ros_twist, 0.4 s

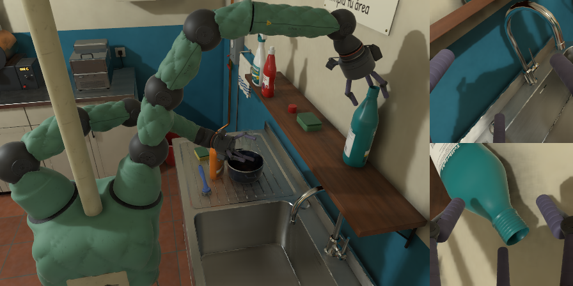R -16 -840 1563, -4 -57 -82, 84 -47 28, 82. L 197 -563 1239, -68 -73 0, -73 68 0, 102. Camera -785 -225 1970, 82 -16 -55, -19 -98 0

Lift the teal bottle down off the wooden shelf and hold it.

right_twist: {linear: {x: 0.000, y: 0.000, z: 0.001}, angular: {x: 0.00, y: 0.00, z: 0.00}}
right_gripper: {position: 0.040}
left_twist: {linear: {x: 0.000, y: 0.000, z: 0.000}, angular: {x: 0.00, y: 0.00, z: 0.00}}
left_gripper: {position: 0.102}
